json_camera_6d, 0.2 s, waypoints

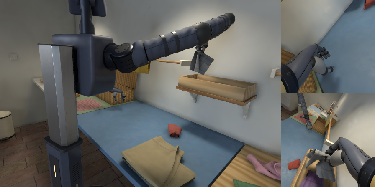R 365 -255 969, -17 92 35, -54 -38 75, 0, tips 15 33 124, 21 47 124, 5 47 125, -13 47 122, -27 49 109. L -187 65 1376, 9 95 31, -95 17 -25, 36, tips 15 -21 125, 21 -73 125, 4 -72 125, -13 -73 122, -27 -75 109. Base. Camera 556, 5 -96 -27
{"right": {"position": [0.365, -0.255, 0.969], "rotation": [-0.824, 0.061, -0.563, -0.540, -0.383, 0.749], "gripper": 0.000, "thumb": [0.015, 0.033, 0.124], "index": [0.021, 0.047, 0.124], "middle": [0.005, 0.047, 0.125], "ring": [-0.013, 0.047, 0.122], "little": [-0.027, 0.049, 0.109]}, "left": {"position": [-0.187, 0.065, 1.376], "rotation": [0.286, 0.273, -0.919, -0.954, 0.169, -0.247], "gripper": 0.036, "thumb": [0.015, -0.021, 0.125], "index": [0.021, -0.073, 0.125], "middle": [0.004, -0.072, 0.125], "ring": [-0.013, -0.073, 0.122], "little": [-0.027, -0.075, 0.109]}, "base": [0.000, 0.000, 0.000]}

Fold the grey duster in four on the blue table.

{"right": {"position": [0.327, -0.262, 0.952], "rotation": [-0.822, 0.086, -0.563, -0.552, -0.364, 0.750], "gripper": 0.000, "thumb": [0.018, 0.062, 0.111], "index": [0.019, 0.031, 0.117], "middle": [0.005, 0.039, 0.120], "ring": [-0.013, 0.047, 0.122], "little": [-0.027, 0.050, 0.109]}, "left": {"position": [-0.187, 0.065, 1.376], "rotation": [0.286, 0.273, -0.918, -0.954, 0.169, -0.247], "gripper": 0.036, "thumb": [0.015, -0.021, 0.125], "index": [0.021, -0.072, 0.125], "middle": [0.004, -0.072, 0.125], "ring": [-0.013, -0.073, 0.122], "little": [-0.027, -0.075, 0.109]}, "base": [0.000, 0.000, 0.000]}
